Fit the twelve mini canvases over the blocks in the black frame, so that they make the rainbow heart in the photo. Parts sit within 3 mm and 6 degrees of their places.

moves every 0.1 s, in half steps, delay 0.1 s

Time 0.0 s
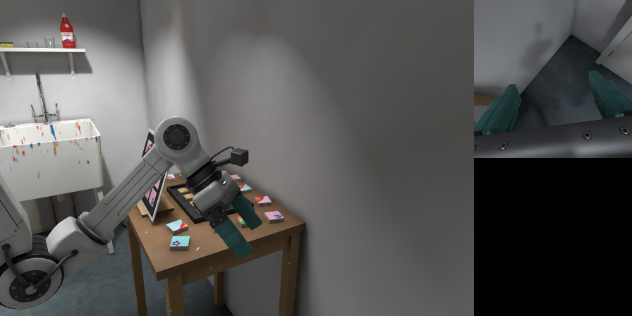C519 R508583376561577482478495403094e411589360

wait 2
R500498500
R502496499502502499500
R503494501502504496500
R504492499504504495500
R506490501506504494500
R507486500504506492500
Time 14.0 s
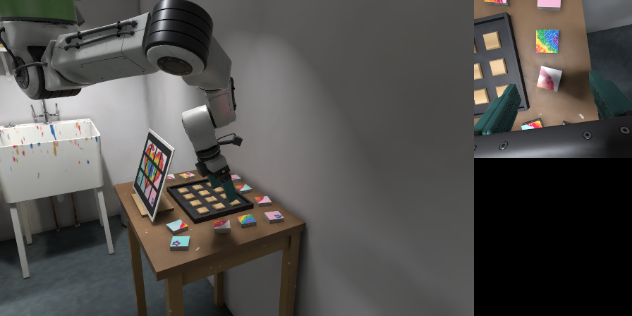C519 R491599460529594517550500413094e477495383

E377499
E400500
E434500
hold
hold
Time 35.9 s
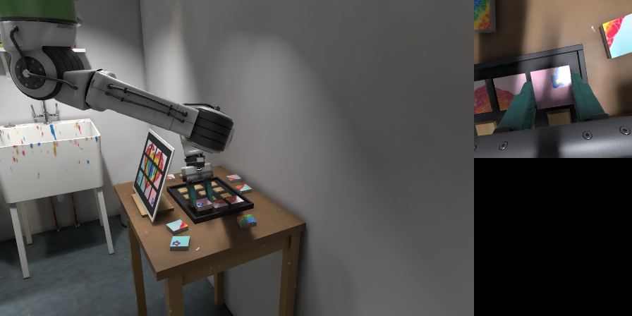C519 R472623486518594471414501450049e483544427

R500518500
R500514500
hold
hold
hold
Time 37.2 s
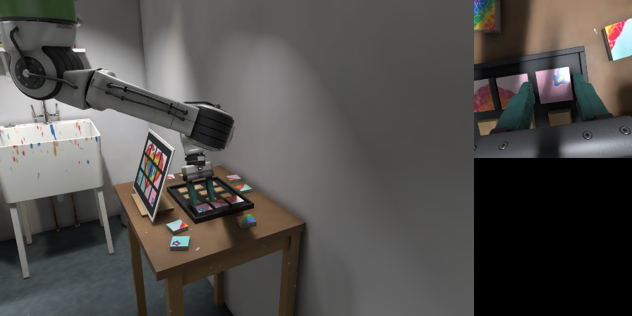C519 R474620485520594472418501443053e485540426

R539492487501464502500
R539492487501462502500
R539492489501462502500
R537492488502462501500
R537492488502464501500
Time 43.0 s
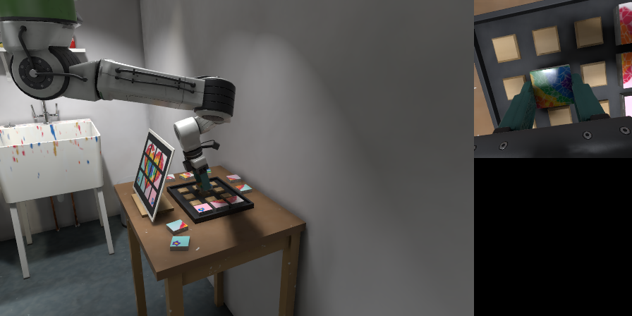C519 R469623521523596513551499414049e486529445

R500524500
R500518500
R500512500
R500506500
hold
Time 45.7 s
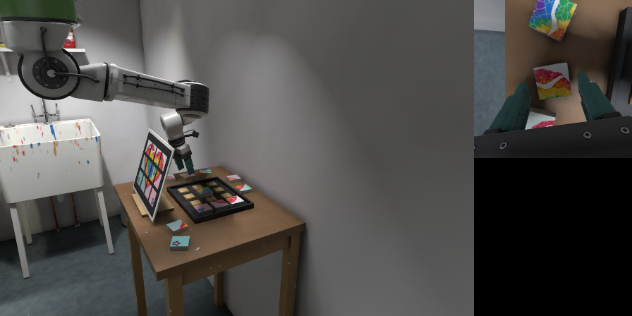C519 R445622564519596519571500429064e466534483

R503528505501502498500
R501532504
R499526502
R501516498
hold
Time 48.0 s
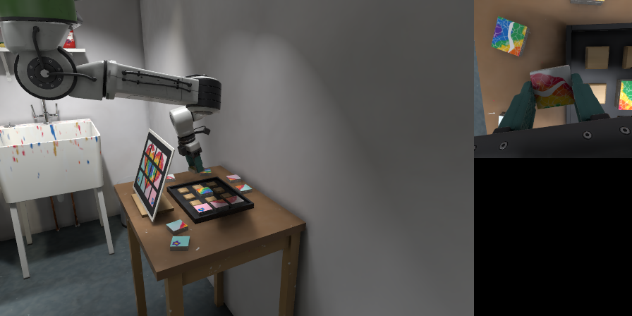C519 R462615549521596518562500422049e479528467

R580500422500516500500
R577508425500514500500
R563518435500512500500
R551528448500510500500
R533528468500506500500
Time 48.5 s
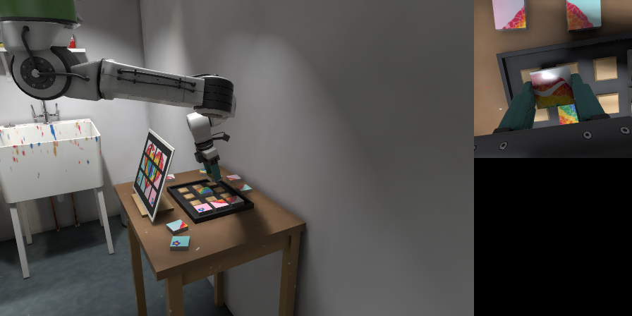C519 R481618531523596515552501415049e485528448

R515514484
hold
hold
hold
R500514500
R498528499498500499500
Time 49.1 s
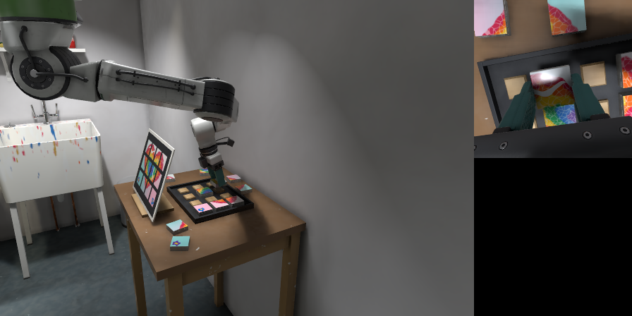C519 R483620529523596515551501414049e485529447

R498532499
R500524500
R500518500
R498514499
hold
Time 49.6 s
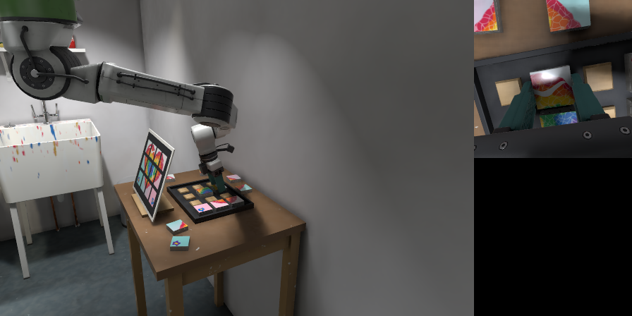C519 R483627529524596514551500414049e484533448

hold
R498504499500500500510
R498504499500500500503
R498498499
R498476499
R503450505
R515440534504504493500
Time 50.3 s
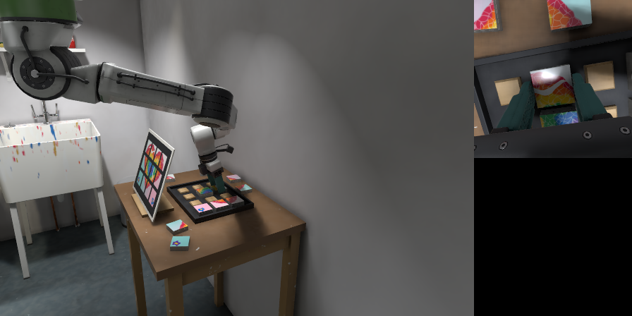C519 R482624529524596514551500414052e485530448

R528448567508508488512
R532466587509510484500
R536484590509510484500
R533504585509510484500
R531520576509508484500
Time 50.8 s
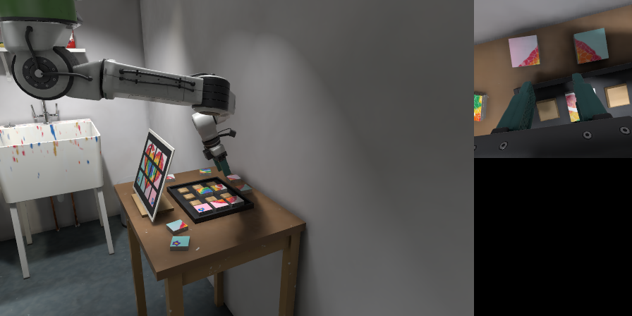C519 R490615548536592518545500410053e480528464

R523536557506506487500
R516540538505506489500
R507528519
hold
hold
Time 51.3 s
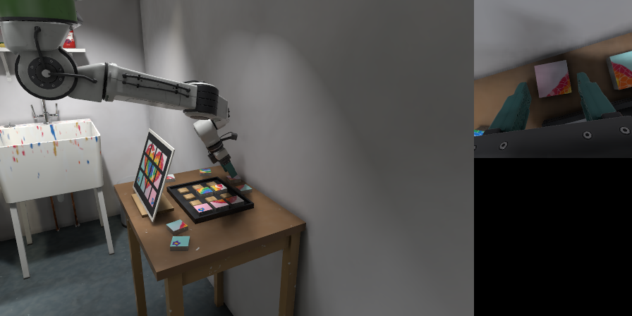C519 R494622559545587520540500408064e474533473

hold
R504516499501500498500
R506530500501498498500
R504532501
R499520502
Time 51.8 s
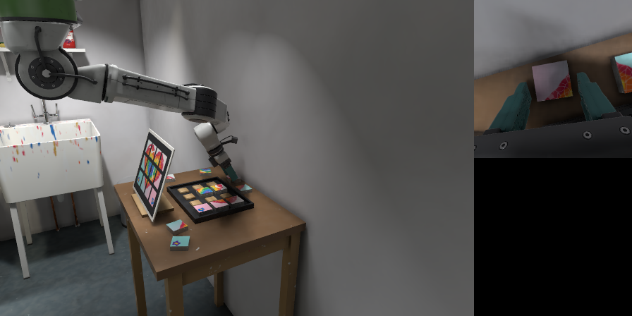C519 R495627559545587520541500409064e472536474

R498510499
hold
hold
hold
R500500500500500500477
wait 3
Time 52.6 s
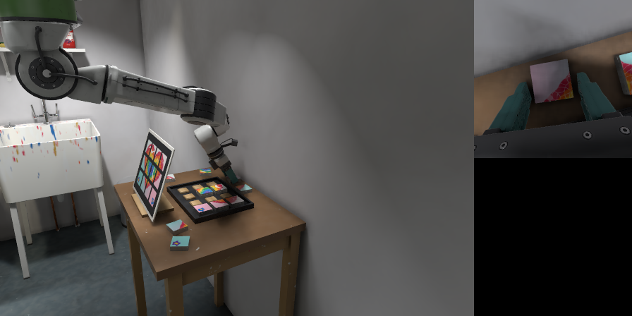C519 R495628559545587520541500409064e472537474

R500498500
hold
hold
hold
R500494500500500500490
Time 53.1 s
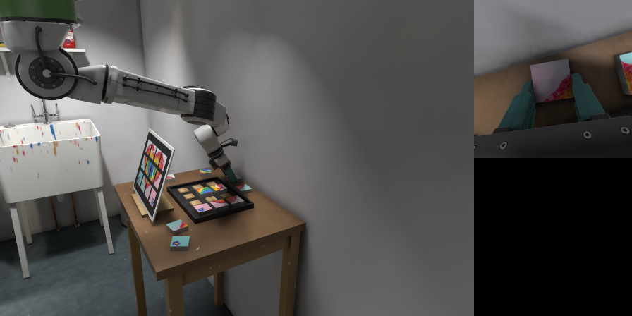C519 R495628559545587520541500409049e472537474

R500472500
R499450498500498500500
R497454491500484500500
R493472483500468500500
R490484478500462500500
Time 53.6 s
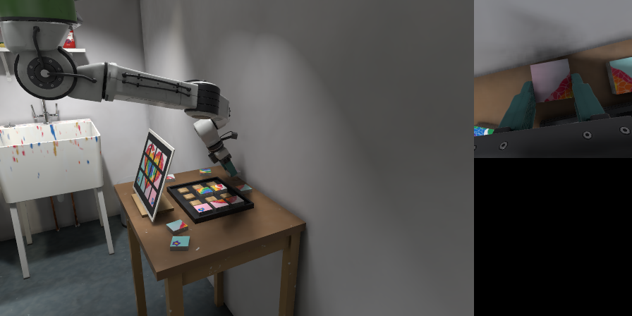C519 R494620557543587525551500414049e477531468

R488486478500460500500
R487490475500460500500
R487490475500460500500e523480453
R487490475499460502500
R487492475499460502500
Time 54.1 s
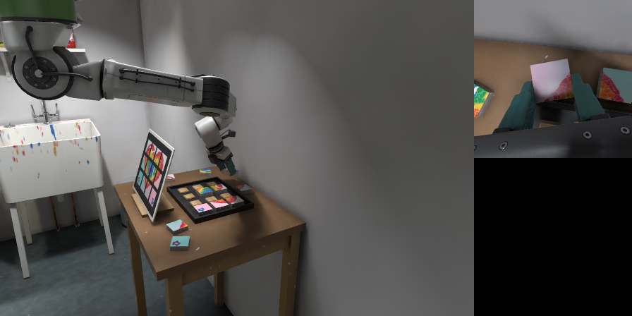C519 R491617551531587539579500438049e483527456

R489494474500460500500
R487494475500460500500
R487492475500460500500
R487494473500460500500
R487494473499458502500
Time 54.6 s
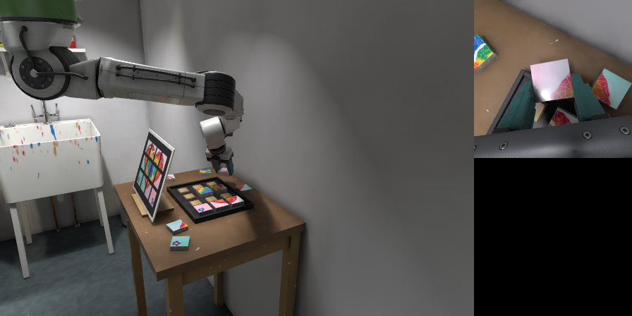C519 R487615544515587547595500470049e487524444

R487496475499458502500
R487496475500460500500
R487496475502460501500
R487496473500458500500
R487496473500458500500
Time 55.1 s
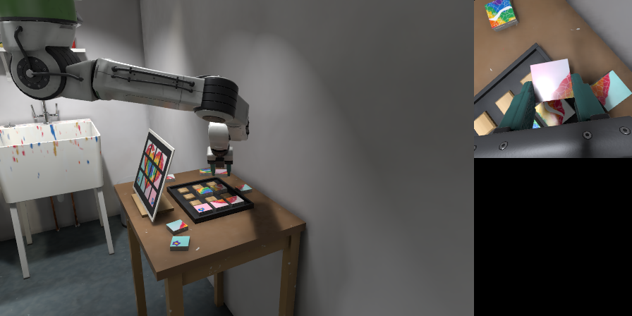C519 R484614537496587549600500507049e487528433

R485496475500458500500
R485498475500460500500
R487498475500460500500
R487498473500460500500
R487498473500458500500
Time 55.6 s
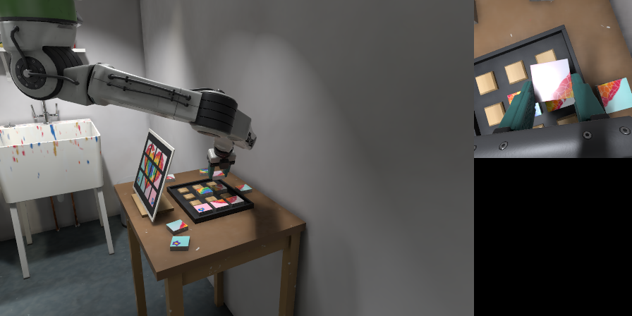C519 R481614530479587545590500543049e486535427

R485500473500458500500
R487498475500460500500
R487498475500460500500
R487500475500460500500
R485500475500460500500
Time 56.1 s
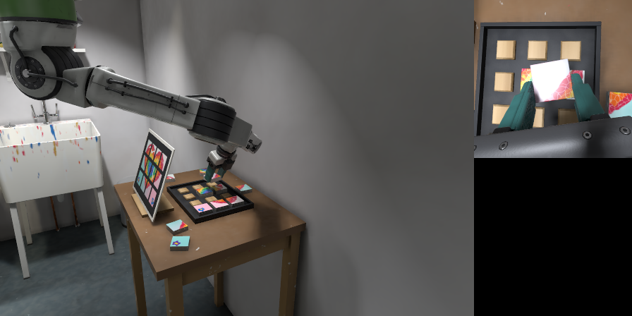C519 R477614524464587534569500573049e485538425

R487500473500460500500
R487500473500460500500
R487500475500460500500
R487500475500458500500
R487502473498460499500
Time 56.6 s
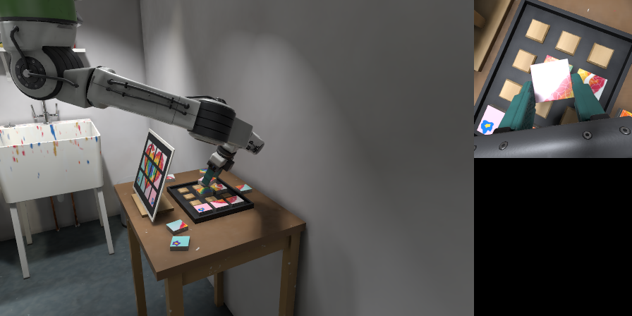C519 R474614517454587519538500593049e485538428

R485502473498460499500
R487502473500460500500
R487504473500460500500
R487506473500460500500
R487506475500460500500
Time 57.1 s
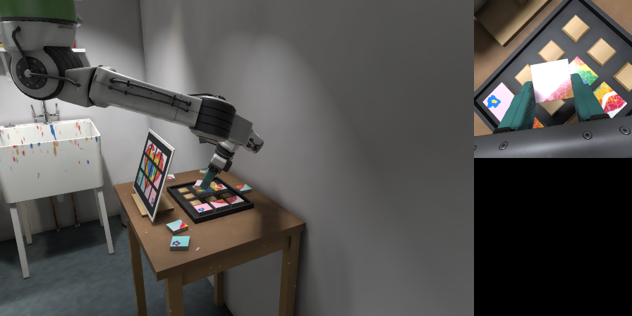C519 R470615510451587501502500600049e485537432

R487506475500460500500
R487506475498460499500
R487508475498460499500
R487510475500460500500
R488514478500460500500
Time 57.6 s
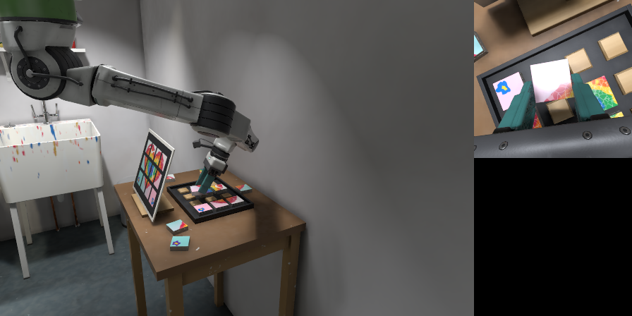C519 R467617503454587483465500594049e485536436

R491514483500462500500
R495510490500476500500
hold
R501500498
hold
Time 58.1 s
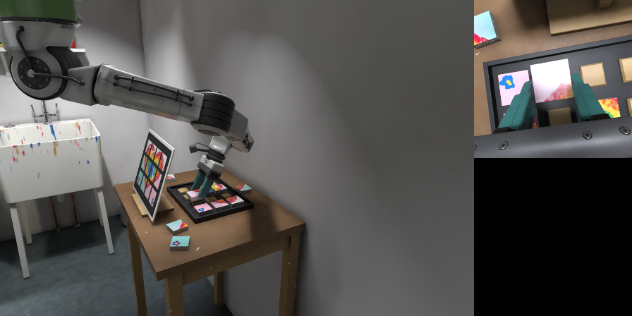C519 R465619500458587475449500586049e485536439

hold
R499512502
R499526502498500499500
R498528499
R498522499
R500518500
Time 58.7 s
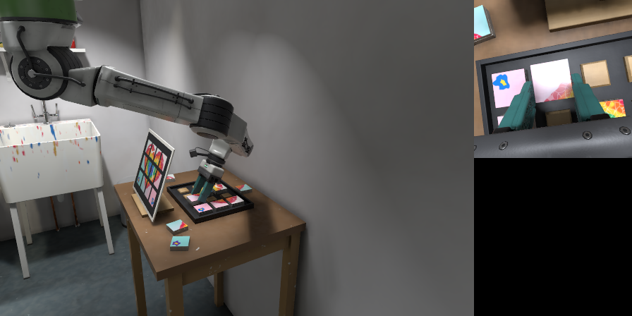C519 R465625501458587474449501586049e484539441

R500514500
R500508500
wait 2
R500500500500500500510
R500500500500500500503
R500486500
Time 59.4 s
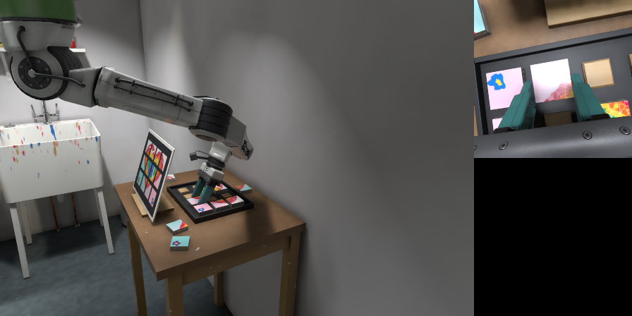C519 R465626501458587474449501586049e483540441

R500460500
R486450519
R458462556502502501500
R437478585501502502512
R434486595500502500500
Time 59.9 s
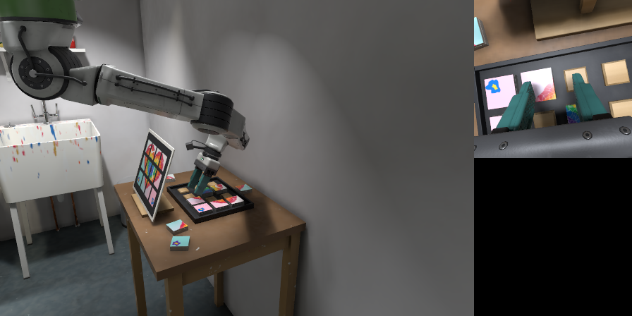C519 R458618511457587475450500586052e483537448

R437488598500504500500
R437490598
R437490598501504498500
R438494596
R434498593503502497500
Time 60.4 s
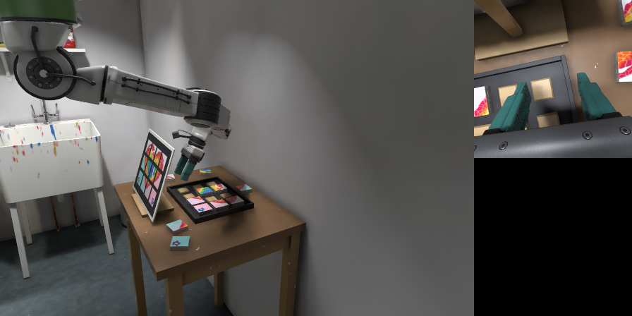C519 R441615537457587476452501588064e473538472

R427502589503502497500
R419506576504504495500
R407514560504504493500
R403518538507504492500
R403520517507502492500
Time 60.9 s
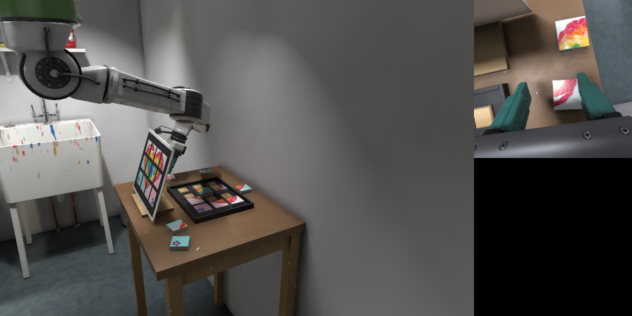C519 R419618555461590480455500589064e459539489

R413520499505502491500
R426518490505502491500
R451512489
R478504496
R494500498
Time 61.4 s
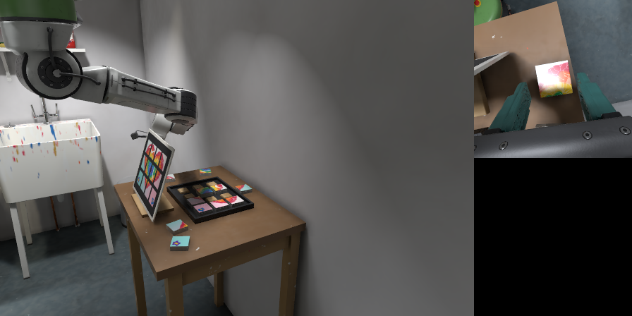C519 R403622553466593483456500590064e456540492

hold
hold
R504516501501500498500
R506532502
R502534501
